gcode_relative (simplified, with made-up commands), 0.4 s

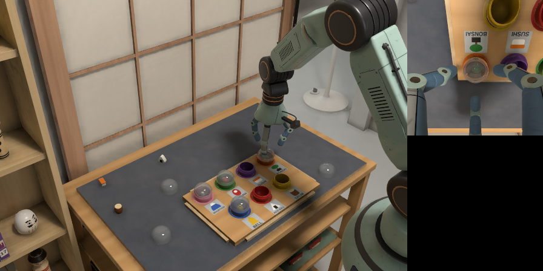R -74 -468 95, 0 0 -100, 87 -49 0, 63, tips 0 -40 147, 35 20 147, -34 20 146. Base. Camera 727 209 861, -51 -63 -58, -78 63 0

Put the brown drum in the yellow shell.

G91 G1 X0.1 Y0.1 Z4.9 A0.0 B0.0 C0.0 S63.6
